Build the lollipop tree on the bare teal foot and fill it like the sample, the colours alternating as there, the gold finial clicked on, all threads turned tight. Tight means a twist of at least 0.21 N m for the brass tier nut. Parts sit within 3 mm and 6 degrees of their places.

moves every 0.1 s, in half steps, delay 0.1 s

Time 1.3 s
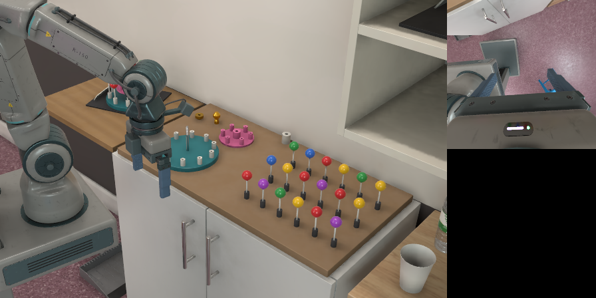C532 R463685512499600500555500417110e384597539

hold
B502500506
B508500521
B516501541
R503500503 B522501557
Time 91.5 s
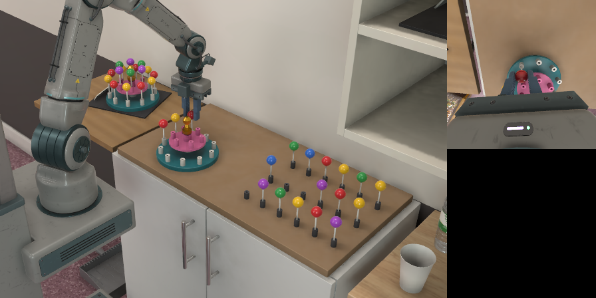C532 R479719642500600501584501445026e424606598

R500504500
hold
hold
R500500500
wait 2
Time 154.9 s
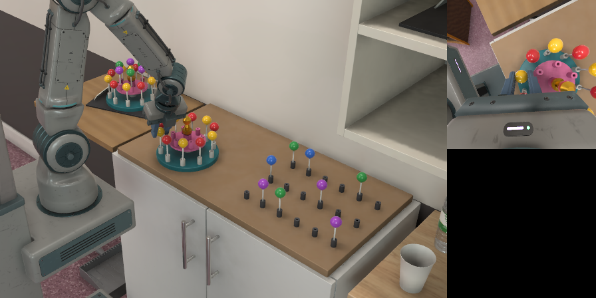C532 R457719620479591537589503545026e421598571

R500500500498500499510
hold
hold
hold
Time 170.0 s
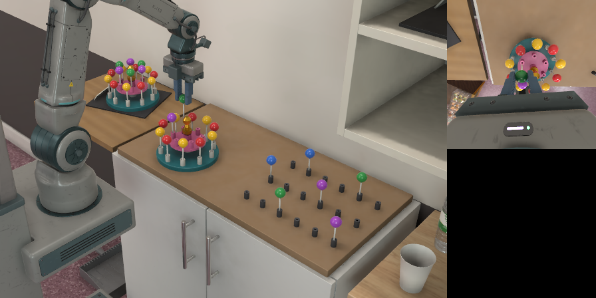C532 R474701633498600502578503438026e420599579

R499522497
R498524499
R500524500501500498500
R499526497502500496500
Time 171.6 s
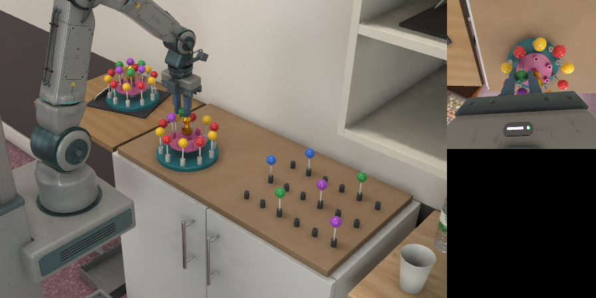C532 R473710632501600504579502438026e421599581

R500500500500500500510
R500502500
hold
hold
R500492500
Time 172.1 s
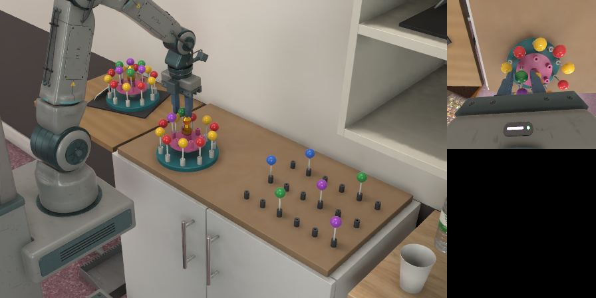C532 R473711632501600504579502438036e422599581

R500474500
R503448497
R510420491
R525410478500502500500
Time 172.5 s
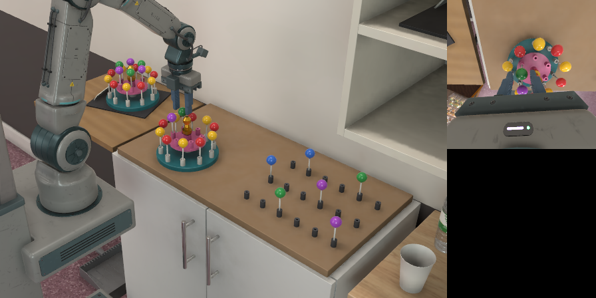C532 R473706632501600504579502438036e420599579

R551426459
R573456442497502501500
R588490431497502501500
R592512429
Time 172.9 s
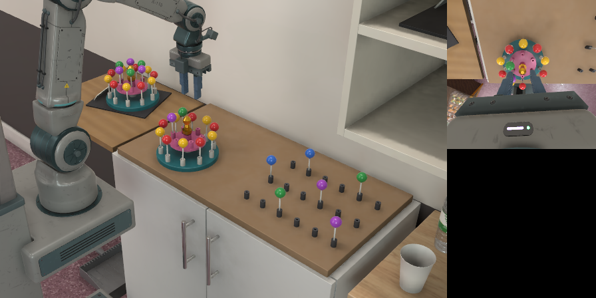C532 R484691623501600503578501437036e419598574

R593522425500504500500
R593524427
R593524427498502499500
R593524427498502499500
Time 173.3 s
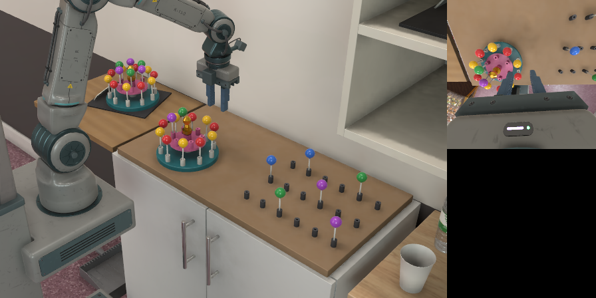C532 R500694611500600503577502436036e427600576

R593524427498502499500
R592524424498504499500
R591524426
R593524427498502499500
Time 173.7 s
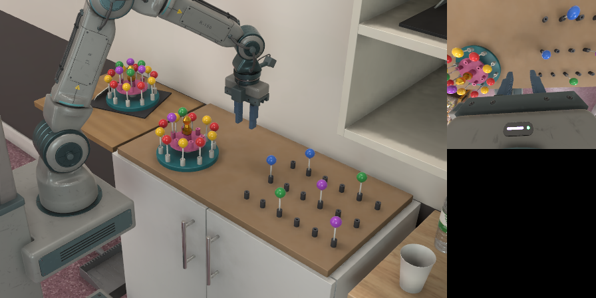C532 R521700594500600502575501434036e444606579

R593524427498502499500
R593524427
R591524426498502499500
R593526427498502499500
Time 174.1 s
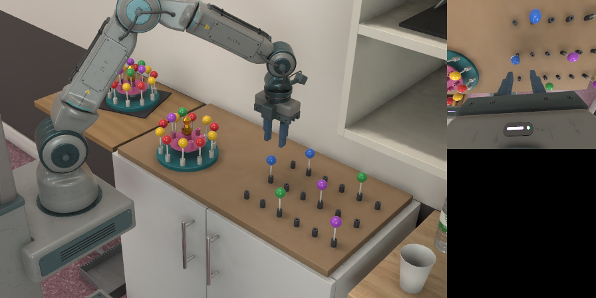C532 R538704581500600501575501433036e456613578

R592528429498504499500
R587530431
R577538437
R560546452
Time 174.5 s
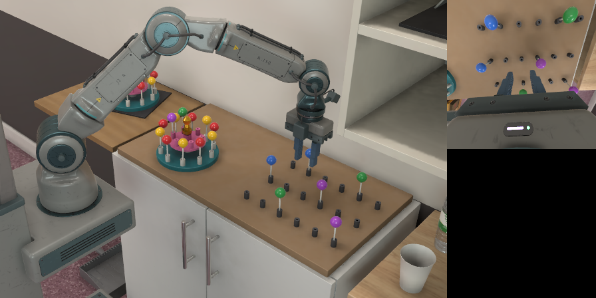C532 R558710565500600500573500432036e476629571

R535552474500502500500
R513548490
R500540500
R499530502
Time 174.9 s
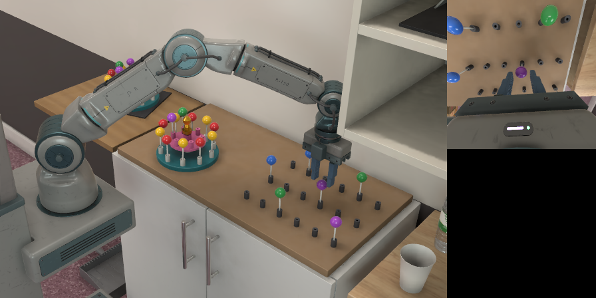C532 R564720560499600500573501431036e481636569

hold
hold
hold
hold
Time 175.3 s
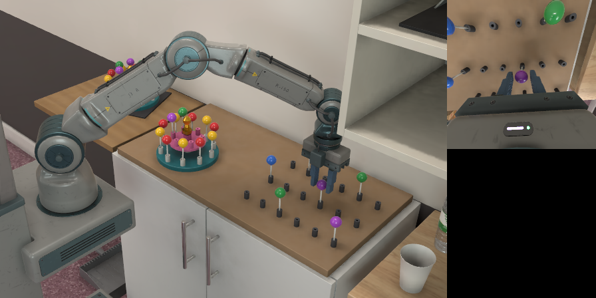C532 R564723560500600500573500431036e482636569

hold
R498500499500500500485
hold
R500500500
hold
R500494500500500500494
R500478500
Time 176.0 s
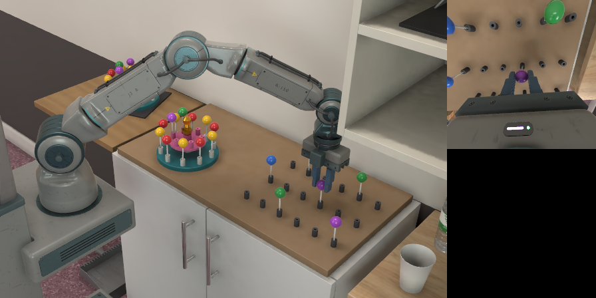C532 R564723560500600500573500431026e481636569

R499454502
R497428503500502500500
R486412512500506500500
R467408527500508500500
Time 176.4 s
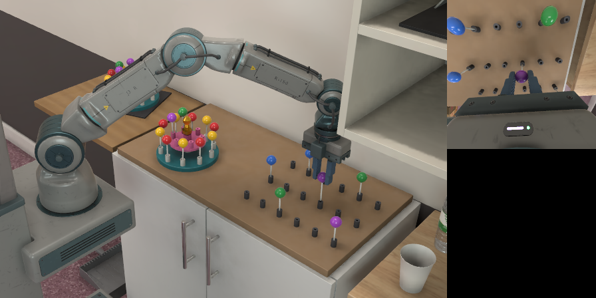C532 R564715560500600500572500431026e480633569

R447420547500510500500
R429444563501510503500e432438536
R419468572501510503500
R415482576501510503500
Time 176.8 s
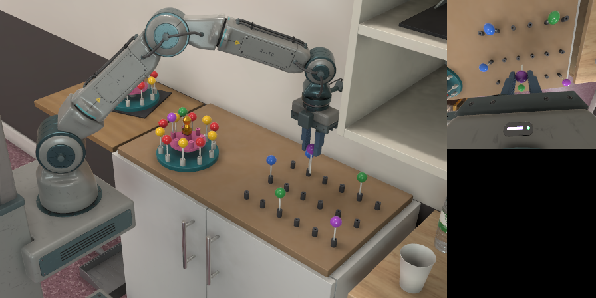C532 R555699568500600500568500427026e469622573

R413488576502510501500
R413492576502510501500
R414492578501508503500
R414492578501508503500
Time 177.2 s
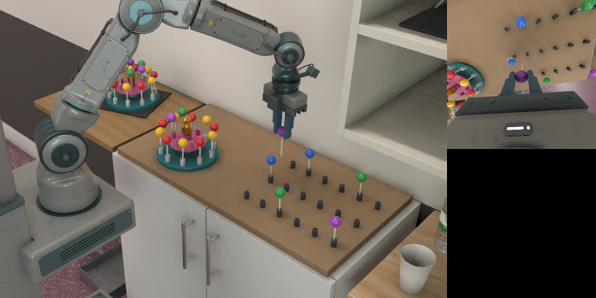C532 R537697583500600501562501422026e454612579

R414492578499510502500
R413492576500510500500
R412490577502510501500
R412490578502510501500
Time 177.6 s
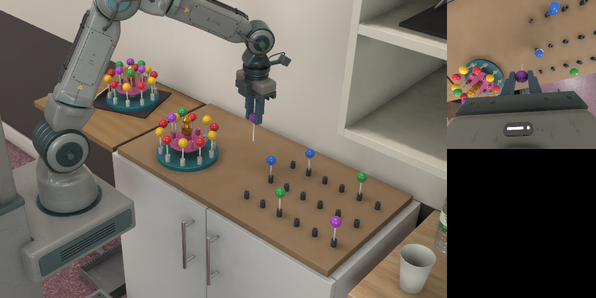C532 R520695599499600501557501418026e440605581

R414492578501510503500
R414492578501510503500
R415494576502510501500
R414496574502508501500
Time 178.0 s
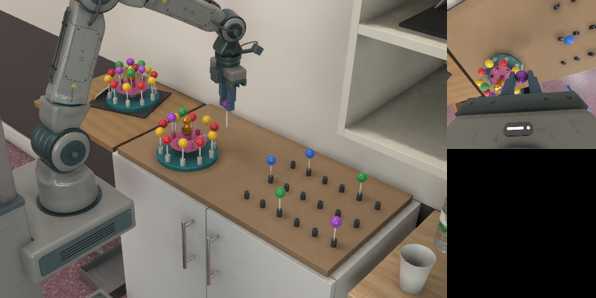C532 R500693617499600502551503414026e427600580

R421506568502508501500
R439520556501508503500
R460530537
R479532517
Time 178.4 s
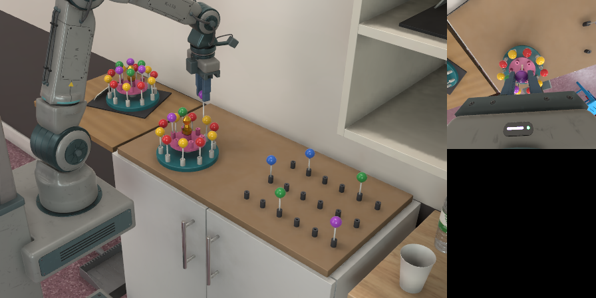C532 R487695628499600503546503411026e423599580

R493526506
hold
hold
hold
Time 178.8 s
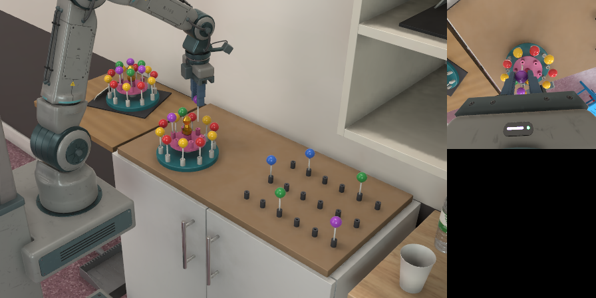C532 R484700631498600503545504411026e423600582

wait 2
R498508499
R498514499501500498500
R498522499
R498524499
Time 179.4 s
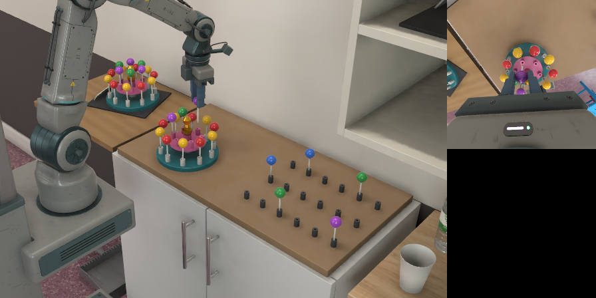C532 R484701630498600503545504411026e423600582

R498526499
R500524500501500498500
R499524497503500497500
R499526497504500495500
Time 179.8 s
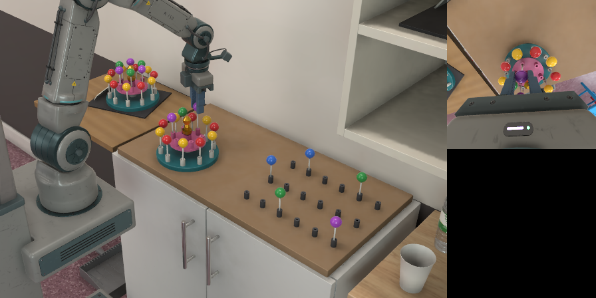C532 R484706630499600503545503411026e425601584

R499522497
R498516499
R498510499
hold
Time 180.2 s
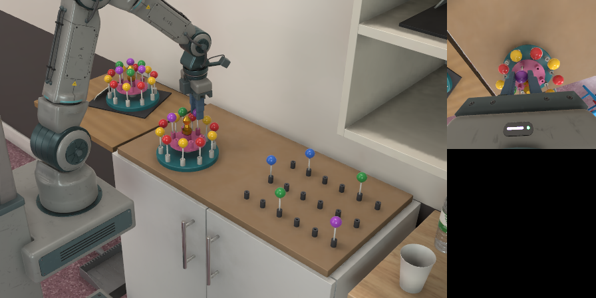C532 R484710630501600505545504411026e425601584

R500502500500500500500
hold
hold
R500502500500500500510
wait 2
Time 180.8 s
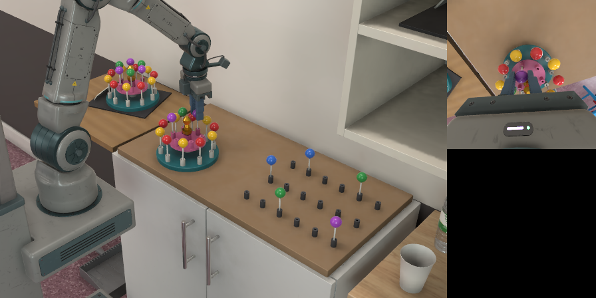C532 R483711630501600506545504411028e425601584

hold
R500488500
R500468500
R505442493500498500500
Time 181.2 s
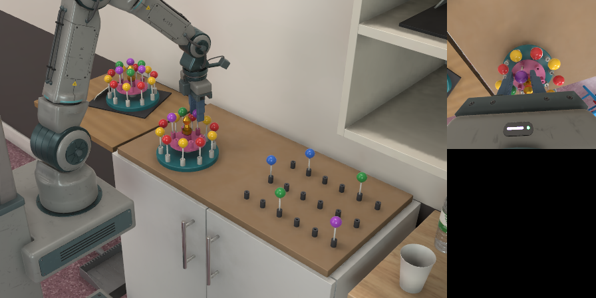C532 R483710630501600506545504411036e425601584

R512422483500496500500
R526424459498492499500
R544448434497490501500
R560480412497490501500
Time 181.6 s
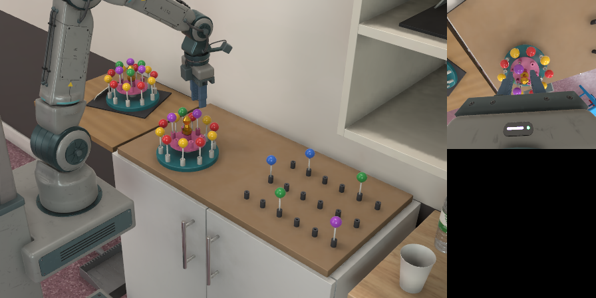C532 R487696625502600505549504413036e421598577

R565508404497490501500
R567520400498488499500
R567526400498488499500
R569526401498488499500
